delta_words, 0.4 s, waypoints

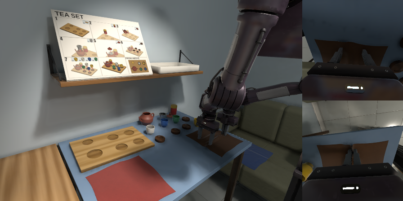R 478 488 919, 0 100 0, 60 0 -80, 5. L 320 474 806, 0 100 0, -59 0 81, 62. Base. Camera 502, 1 31 95, 100 -5 0

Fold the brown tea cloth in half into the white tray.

R right 1 down 2 tipaway 0 open 1 L right 2 down 8 tipaway 0 B500500500
